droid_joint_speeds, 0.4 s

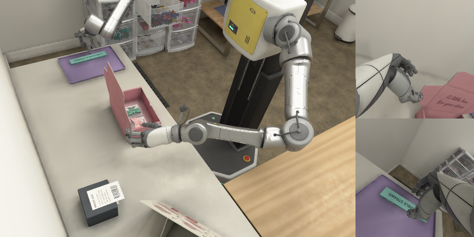R joints 60 59 -80 83 54 -90 132, 687 -491 82, 0 0 -100, 3 -100 0, 49, tips 13 18 134, 25 84 135, 7 83 135, -11 84 131. L joints 37 59 -52 101 29 -14 106, 728 199 207, 22 -85 -48, -97 -21 -8, 58, tips 13 -14 134, 25 -87 135, 7 -88 135, -11 -88 132. Torso joints 768. Base. Camera 1047 842 1095, -41 -52 -75, -86 50 11

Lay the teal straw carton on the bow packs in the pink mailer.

[-0.11, -0.11, -0.02, -0.17, -0.08, 0.13, 0.00, 0.52, 0.000, 0.000, 0.000, 0.000, 0.000, 0.000, 0.000, 0.000, 0.000, 0.000, 0.000, 0.000, 0.00, 0.00, 0.00, 0.00, 0.00, 0.00, 0.00, 0.45, 0.000, 0.000, 0.000, 0.000, 0.000, 0.000, 0.000, 0.000, 0.000, 0.000, 0.000, 0.000, 0.000, 0.000, 0.000, 0.000]
